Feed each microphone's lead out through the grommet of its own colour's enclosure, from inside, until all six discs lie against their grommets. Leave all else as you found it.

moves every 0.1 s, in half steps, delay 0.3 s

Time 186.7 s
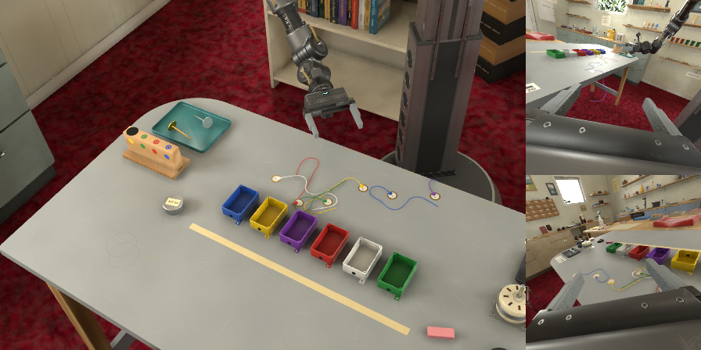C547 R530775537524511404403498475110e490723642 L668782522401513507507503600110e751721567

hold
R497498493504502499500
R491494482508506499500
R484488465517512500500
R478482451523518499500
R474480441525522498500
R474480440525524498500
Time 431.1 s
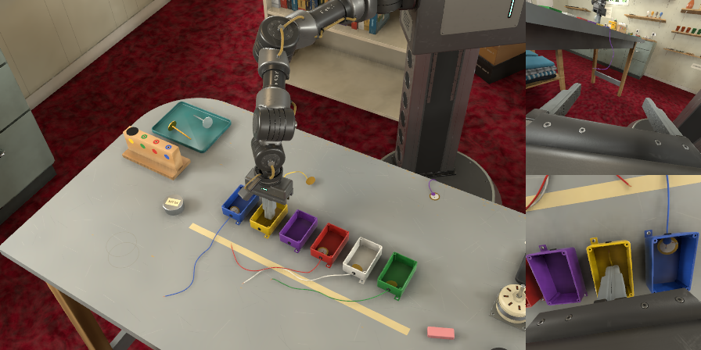C547 R482803491494599491411499546000e492716555 L668832522401513507507503600110e751772567

hold
hold
hold
hold
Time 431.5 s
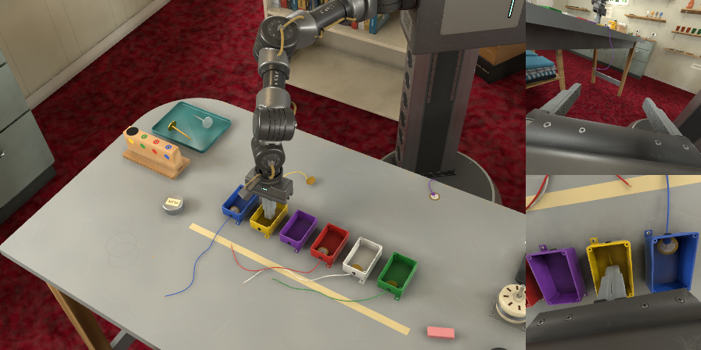C547 R482803491494599491411499546000e492716555 L668832522401513507507503600110e751772567

hold
R498498501
R496498501502500499500
R496498500
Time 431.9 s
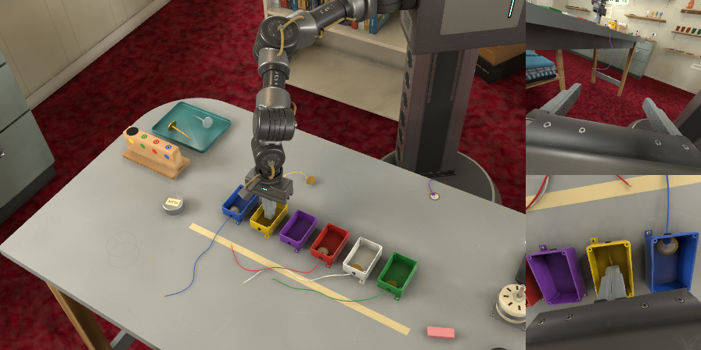C547 R482803491494599491411499546000e492716555 L668832522401513507507503600110e751772567

hold
R499500496
R499500496
R499498496
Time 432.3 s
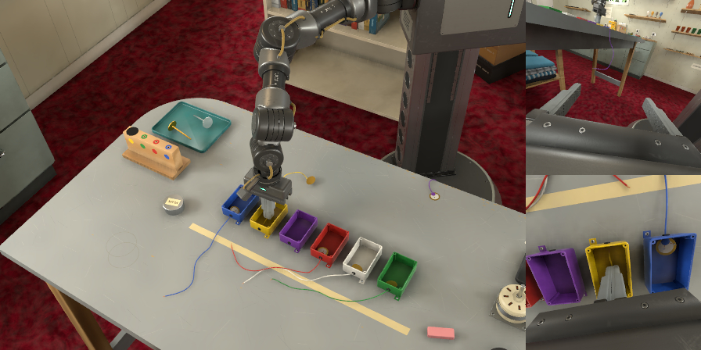C547 R481803491495600492411499546000e493716554 L668832522401513507507503600110e751772567

R497498497
R497500497
hold
R499500498
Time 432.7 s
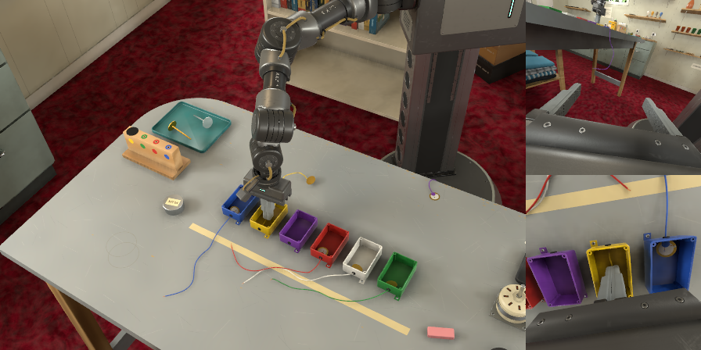C547 R481803490495600492411499546000e494716553 L668832522401513507507503600110e751772567

hold
hold
hold
hold
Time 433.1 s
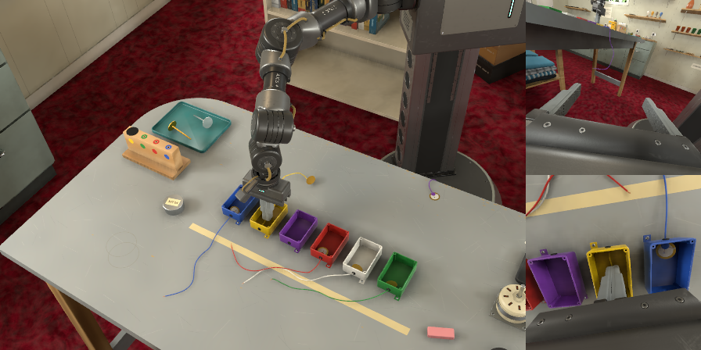C547 R480803490495600492411499546000e494716553 L668832522401513507507503600110e751772567

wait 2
R499498498498500501500
R497498497
R496498495
R496500495
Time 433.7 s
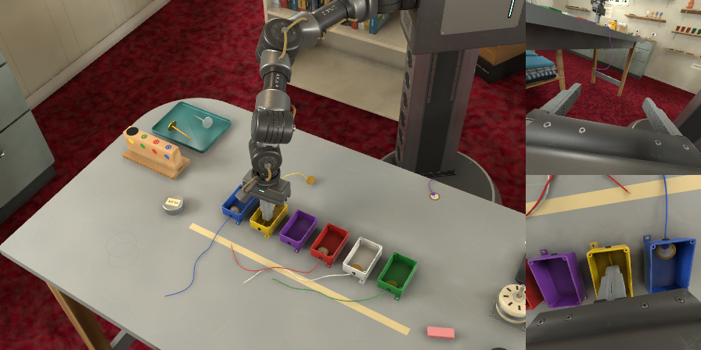C547 R480803490495600492411499546000e494716553 L668832522401513507507503600110e751772567

R499500496
R499500498
hold
hold
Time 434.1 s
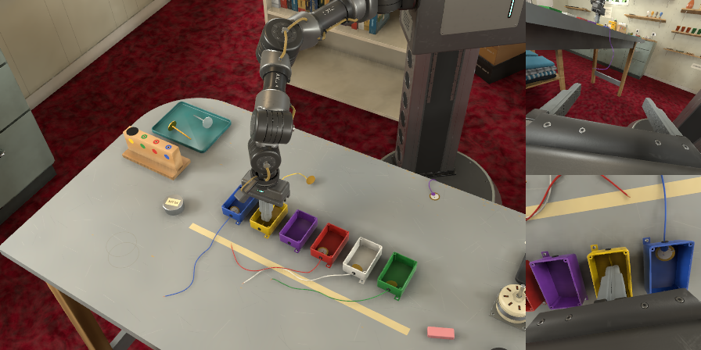C547 R480802489494599491411499546000e495716552 L668832522401513507507503600110e751772567

hold
R496500491498504501500
R493498481496506501500
R490500476493506503500
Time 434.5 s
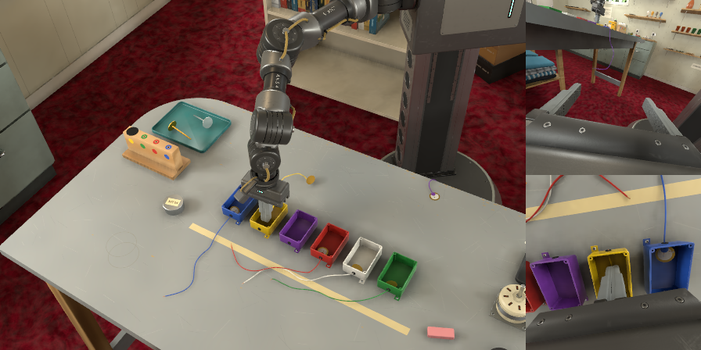C547 R479802489494599491411499546000e495716552 L668832522401513507507503600110e751772567

R489500478493506505520
hold
R498498494498502501500
hold
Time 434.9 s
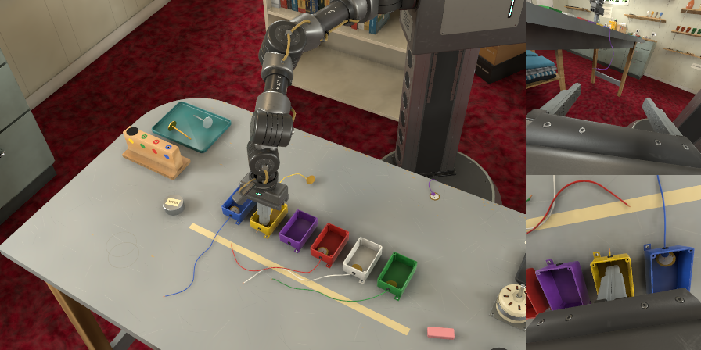C547 R478802485493599489413499549000e496716550 L668832522401513507507503600110e751772567

R500496500
R501482502
R501466502
R503462501
